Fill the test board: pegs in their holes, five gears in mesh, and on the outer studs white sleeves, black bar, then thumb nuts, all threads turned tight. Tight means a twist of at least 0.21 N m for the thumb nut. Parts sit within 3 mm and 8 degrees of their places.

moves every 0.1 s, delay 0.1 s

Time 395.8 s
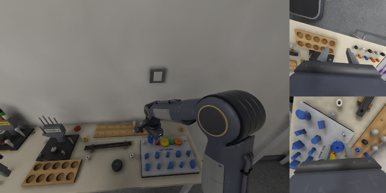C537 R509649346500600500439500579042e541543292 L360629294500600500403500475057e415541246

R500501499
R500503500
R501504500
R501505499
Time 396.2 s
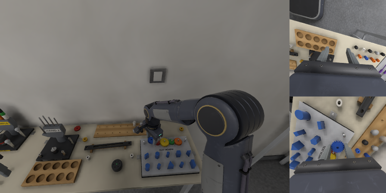C537 R509650346500600500439500579042e541543293 L360629294500600500403500475057e415541246

R501505499
R500505499
R500505499
R500505499
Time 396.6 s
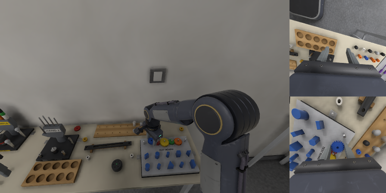C537 R509652346500600500439500579042e540544294 L360629294500600500403500475057e414541246

R500505499
R500505499
R500505499
R500505499
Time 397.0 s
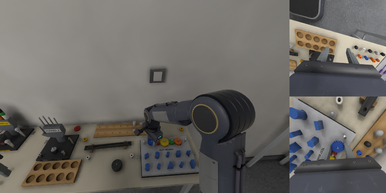C537 R509654346500600500439500579042e539544295 L360629294500600500403500475057e414541246

R500505499
R500505499500500500511
hold
hold
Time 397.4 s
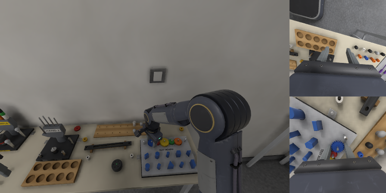C537 R509657346500600500439500579042e538545296 L360629294500600500403500475057e414541246

hold
hold
hold
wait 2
R501488499
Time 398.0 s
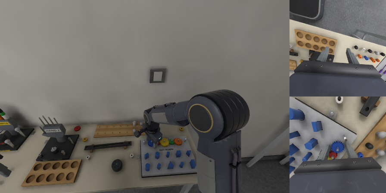C537 R509657346500600500439500579053e538545296 L360629294500600500403500475057e415541246

R499476499
R488469497500496500500
R475469494500492500494
R460477490500487500500
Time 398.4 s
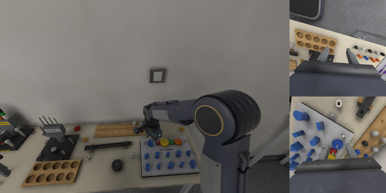C537 R506647345500600500436500577053e539542291 L360629294500600500403500475057e414541246

R449487487500483500490
R443496487500480500500
R439499486500479501492
R440500486500480501500
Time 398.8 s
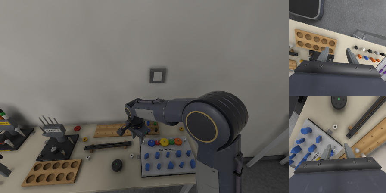C537 R484642340500600500419500558039e529545292 L360629294500600500403500475057e415541246

R440499486500480501496
R441499486500480500500
R441500486500480500496
R441500486500480501500
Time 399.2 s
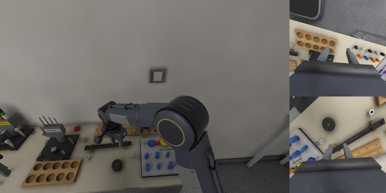C537 R461642335500600500406500535035e518550294 L360629294500600500403500475057e415541246

R442500487500481501496
R445504487501481501500
R452510488501483501500
R463518491500487501500
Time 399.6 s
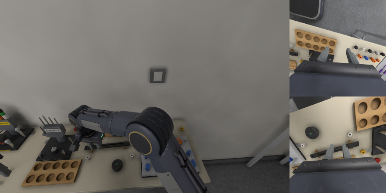C537 R436643330500600500400500507027e502560295 L360629294500600500403500475057e415541246

R477525495500493500500
R489525497500497500500
R497519498500499501500
R501511499
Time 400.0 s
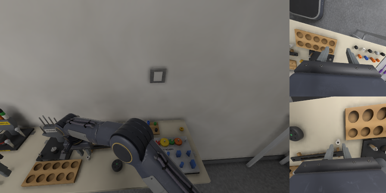C537 R424653327500600500400500494027e492571296 L360629294500600500403500475057e415541246

hold
hold
hold
R502506500
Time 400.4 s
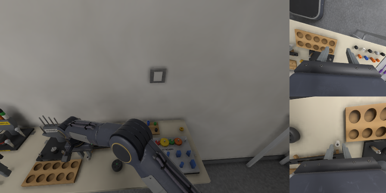C537 R424655327500600500400500494027e492571296 L360629294500600500403500475057e415541246

R502513500501499500500
R502516500
R501514499500500500473
R501508499
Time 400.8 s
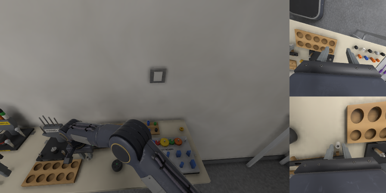C537 R424660327500600500400500493027e491572297 L360629294500600500403500475057e415541246

R501502499500500500500
R501499500
hold
hold
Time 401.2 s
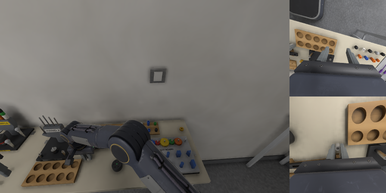C537 R424662327500600500400500493017e490573297 L360629294500600500403500475057e415541246

R501497499
R501487499
R501475499
R502464499
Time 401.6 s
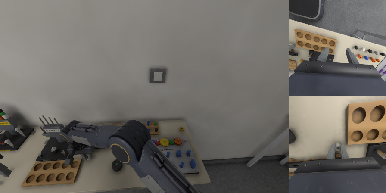C537 R424660327500600500400500493016e491573297 L360629294500600500403500475057e415541246

R505459500500498500500
R520462504500492500500
R538472508500485500500
R552483512500480500500
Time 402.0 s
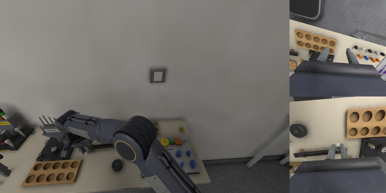C537 R428645328500600500401500488016e496565295 L360629294500600500403500475057e415541246

R559492513500477499500
R563497513500475499500
R563499513500475500500
R562500514500475500500
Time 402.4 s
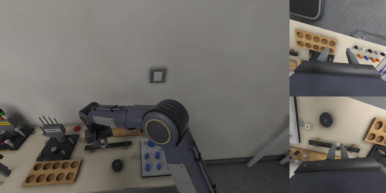C537 R454641335500600500412500452016e521552299 L360629294500600500403500475057e415541246

R563500514500475500500
R563499514500475499500
R562500513500476499500
R556502512500478500500
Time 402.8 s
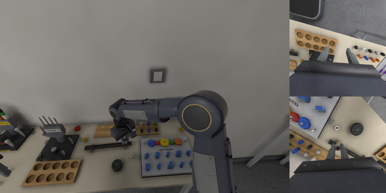C537 R480641341500600500435500424016e541547300 L360629294500600500403500475057e415541246

R548505510500481500500
R533508507500487499500
R520509504500492499500
R509506501
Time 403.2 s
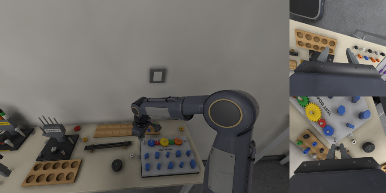C537 R497644345500600500455500411016e550547300 L360629294500600500403500475057e414541246

R503502499500499500500
hold
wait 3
R501501500
R501504500
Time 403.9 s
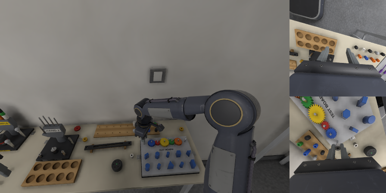C537 R499645345500600500456500410016e550547300 L360629294500600500403500475057e415541246

R501505500501500500500
R500505499
R500505498503500499500
R500505498504500498500
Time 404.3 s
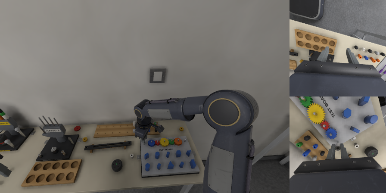C537 R499647345500600501456501410016e549547301 L360629294500600500403500475057e415541246

R500504498
R500505498501500500500
R500506498
R500506498
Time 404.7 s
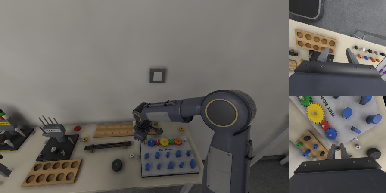C537 R499649345502600505456505410016e548547301 L360629294500600500403500475057e414541246

R500506498499500501500
R500506498498500501500
R500506498498500501500
R501506498498500501500
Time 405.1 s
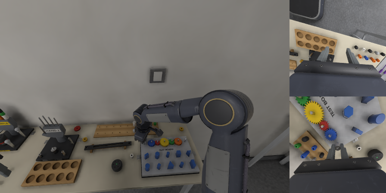C537 R499652345502600504456505410016e547548302 L360629294500600500403500475057e415541246

R501506499498500501500
R501506499498500501500
R501506499498500501500
R501505500499500501511
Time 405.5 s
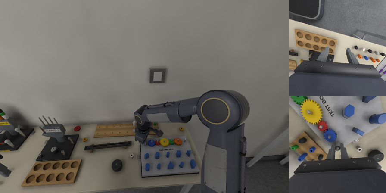C537 R499654345501600501456502410016e547549304 L360629294500600500403500475057e415541246

R501503500
hold
hold
hold
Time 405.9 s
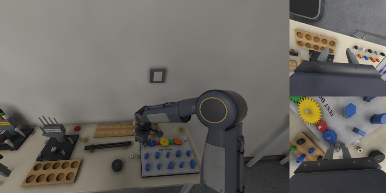C537 R499656345500600500456500410027e547550305 L360629294500600500403500475057e415541246

hold
R501488499
R499476498
R490468490
R480469480499500500500
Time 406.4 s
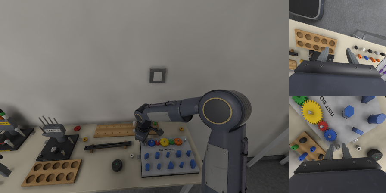C537 R498649345500600501456500410027e549547301 L360629294500600500403500475057e415541246

R470483471
R465499467
R471517472
R482527482
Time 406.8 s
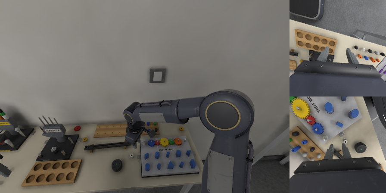C537 R485645333500600500456500410027e542546299 L360629294500600500403500475057e415541246

R493528492
R499520497
R501510499
hold
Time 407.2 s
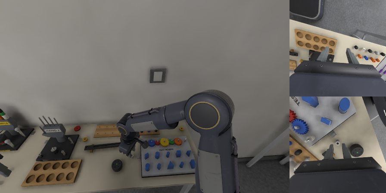C537 R482654330500600500456500410027e538548301 L360629294500600500403500475057e415541246

R501500500
hold
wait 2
R501506499500499500500
R501513499501499500500
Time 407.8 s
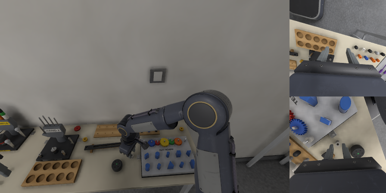C537 R482655330500600500456500410027e537549302 L360629294500600500403500475057e415541246

R501517500
R501514499500500500473
R501508499
hold
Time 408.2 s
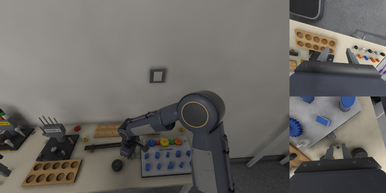C537 R482662330500600500457500410027e535551304 L360629294500600500403500475057e415541246

hold
hold
hold
R501497500
R501487500
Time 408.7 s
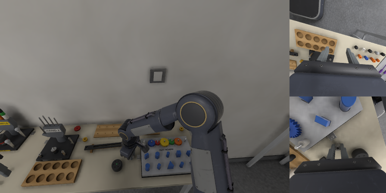C537 R482662330500600500457500410016e534551305 L360629294500600500403500475057e415541246

R501475499
R502464499
R506459500
R521464505500499500500
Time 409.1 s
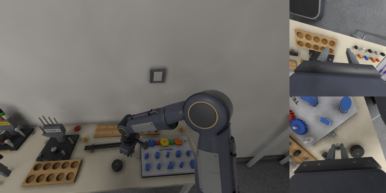C537 R482653330500600500457500410016e539548301 L360629294500600500403500475057e415541246

R539472509500498500500
R553484512500498500500
R560493514500497499500
R562498515500497499500
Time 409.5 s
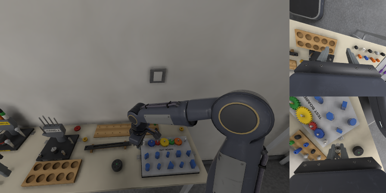C537 R500641335500600500459500409016e556543292 L360629294500600500403500475057e415541246

R562500515500497500500
R564500515500497500500
R564500515500497500500
R562500514500497499500
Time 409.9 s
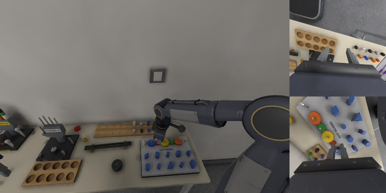C537 R526641341499600500464500407016e568542286 L360629294500600500403500475057e414541246

R561500514500497499500
R556502513501497500500
R549505511501498500500
R535508508
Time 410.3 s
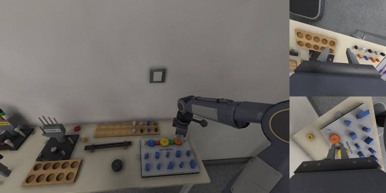C537 R548641347500600500467500406016e573543284 L360629294500600500403500475057e414541246

R520509505500499499500
R509506502
R503502500
hold
